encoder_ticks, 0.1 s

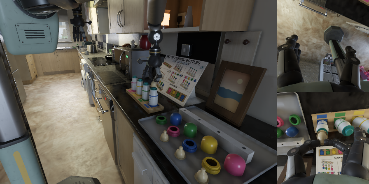R joints 101 41 -116 98 -70 6 72, 542 -246 1089, 1 1 -100, 26 96 1, 7, tips 0 -15 128, 23 87 141, 0 10 130, -23 90 139. L joints 157 62 -133 136 -84 31 -116, 364 319 1299, 0 1 -100, 0 -100 -1, 126, tips 0 76 145, 23 -74 147, 0 -74 147, -23 -74 147. Torso joints 934. Base. Camera -18 -794 1331, 59 72 -37, 77 -63 0
3200,2514,730,3165,1252,2111,2863,7,0,-15,128,23,87,141,0,10,130,-23,90,139,3830,2753,529,3594,1091,2405,729,126,0,76,145,23,-74,147,0,-74,147,-23,-74,147,934,0,0,2048

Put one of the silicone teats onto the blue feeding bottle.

3196,2515,730,3166,1258,2107,2862,0,0,-13,128,23,86,141,0,6,128,-23,93,136,3830,2753,529,3595,1090,2405,729,126,0,76,145,23,-74,147,0,-74,147,-23,-74,147,934,0,0,2048
